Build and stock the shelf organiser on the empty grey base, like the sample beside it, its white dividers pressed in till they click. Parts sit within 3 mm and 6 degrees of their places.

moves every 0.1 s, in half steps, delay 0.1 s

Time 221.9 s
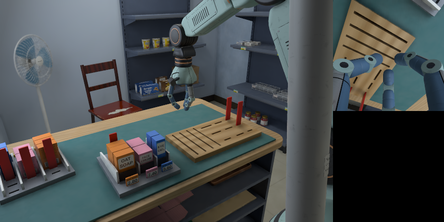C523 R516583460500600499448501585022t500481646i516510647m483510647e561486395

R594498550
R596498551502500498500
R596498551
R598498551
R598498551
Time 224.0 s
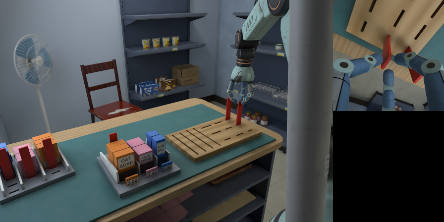C523 R575592491500600500448500585022t500481646i516510647m483510647e577492413

R500508500
hold
hold
hold
Rt500504500i496497500m505497500
hold
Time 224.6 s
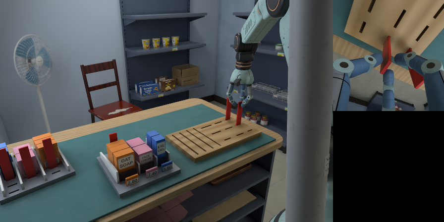C523 R575595491500600500448500585022t500481646i516510647m484510647e577493413

Rt500504500i496497500m505497500
Rt500504500i495498500m505497499
Rt500504500i495498500m505497499
Rt500499500i495497500m505497500
Rt500499500i495496500m500499500
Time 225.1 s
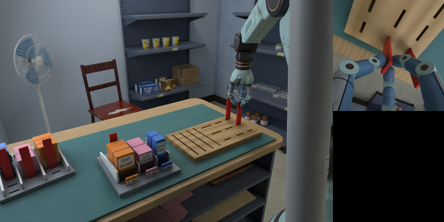C523 R575595491500600500448500585008t500487647i510507647m490506647e577493413

Ri495496499m499500499
Rt500506498i494496496m507496496
Rt500515493i484490488m518489489
Rt500523487i476486479m526485480
Rt500523486i475485478m526484478
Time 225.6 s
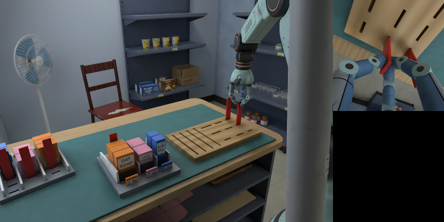C523 R575595491500600500448500585001t500488646i505504646m495504645e577493413

R500496500t500523486i474485477m526484478
R500486500
R500472498
R500460498
R488454496500500502500
R470458487
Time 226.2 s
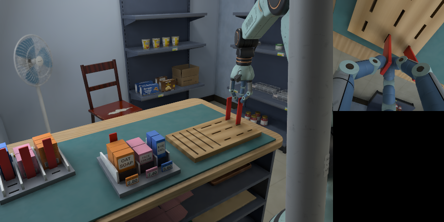C523 R575589491500600500448500585001t500488646i505504646m495504645e577491411

R449468476498500502500
R432476470498500502500
R420482464497500504500
R413488461497500504500
R407492458497500506500
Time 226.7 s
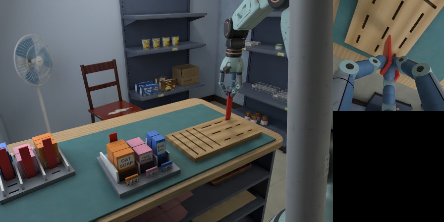C523 R560581484499600499448500585001t500488646i505504646m495504645e573488404

R405494458497500506500
R405494458497500506500
R405494458
R405492458497500504500
R407494458495498505500
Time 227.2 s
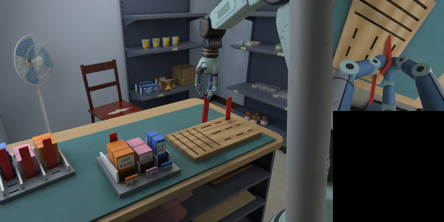C523 R534579473495600497448500585001t500488646i505504646m495504645e567486399

R405494458495498505500
R405494458497500506500
R406494456497500506500
R407494458497500506500
R407494458497500506500
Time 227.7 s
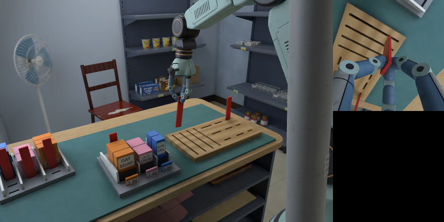C523 R508577461492600494448500585001t500488646i505504646m495504645e561487397

R405494458497500506500
R407496458497500506500
R409500458
R415512461497500504500
R424528466497500506500
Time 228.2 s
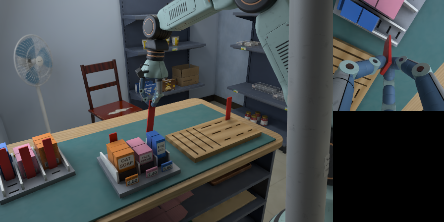C523 R482576449488599493448500585001t500488646i505504646m495504645e551491397

R439542473
R462550482
R481548491498500502500
R494534497
R498518500
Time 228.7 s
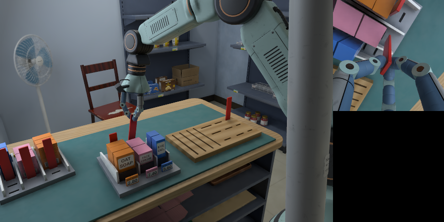C523 R468587443487599491448501585001t500488646i505504646m495504645e542496399

R500508500
hold
hold
hold
R505504495
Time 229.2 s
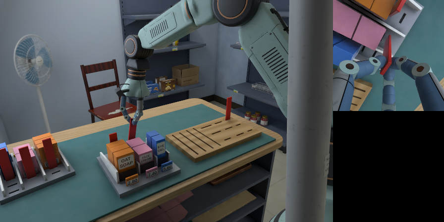C523 R468589443486599490448501585001t500488646i505504646m495504645e542497400

R508508489498500500500
R508510487498500498500
R506512489498502498500
R503512494
R500510498
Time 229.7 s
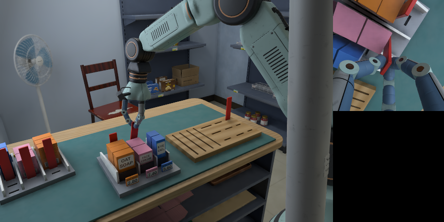C523 R470592440487599489448502586001t500488646i505504646m495504645e542496399

R502508500
hold
R506500503
R505500505500500498500
R496500499505500491500
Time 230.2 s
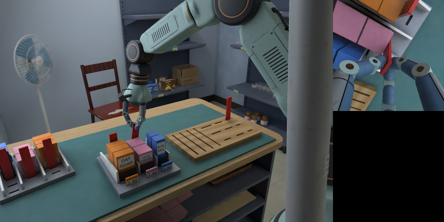C523 R471593440487599489448503586001t500488646i505504646m495504645e542496399

R483500489511500483500
R476500484513500480500
R478502487511500481500
R485504492506500489500
R492506497
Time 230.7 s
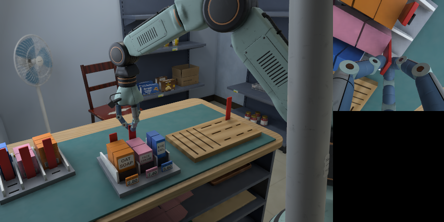C523 R467594438502600498449503586001t500488646i505504646m495504645e536500398

R498510498
R500512498
hold
R498502500
hold
hold
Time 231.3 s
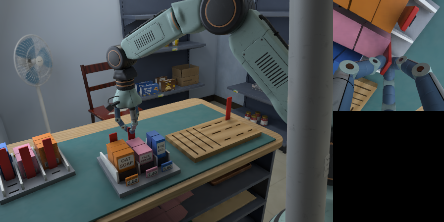C523 R466596438503600498449503586001t500488646i505504646m495504645e534501398

Rt500517490i480488484m520488485
Rt500506497i493496496m507496496
Rt500499500i501500500m499500500
Rt500497500i502501500m497501500
Rt500496500i504502500m496502500
Rt500493500i508505500m492504501
Rt500494500i508504500m492504501
Rt500499500
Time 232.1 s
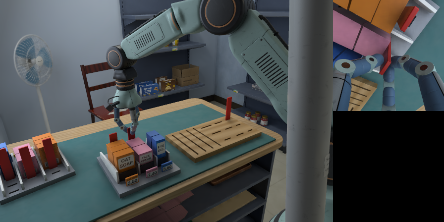C523 R466596438503600498449503586012t500482646i510506646m490507646e534501398

R500498500
R500490500
R502480500m499500500
R506468503i501500500
R513460508
